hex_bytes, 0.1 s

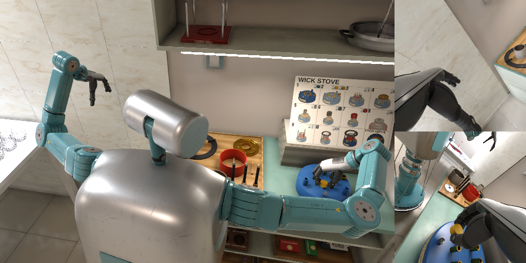R 475 808 688, -1 100 1, -88 -1 47, 20, tips 15 30 124, 23 65 125, 6 65 125. L -425 583 988, 0 100 0, -32 0 -95, 96, tips 15 12 123, 21 -106 124, 4 -106 125. Base. Camera 940, -1 62 78, 100 2 0

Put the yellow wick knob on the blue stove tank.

8037EB807800800800F31800800800800800800800800800800800800800800800000800800800800800800800800800800800800
